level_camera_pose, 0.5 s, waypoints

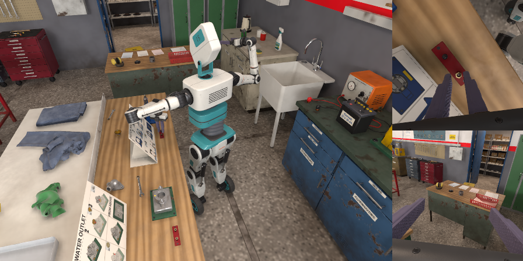R 245 671 2061, -66 19 72, 74 6 66, 128. L -308 1180 1486, 0 100 0, 96 0 -28, 23. Base. Camera 1235, -1 62 78, 100 2 0
R561668765434519572574506566128 L423795621500600500596500472023 B500500500

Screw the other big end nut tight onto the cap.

L423796621500600500597500474023
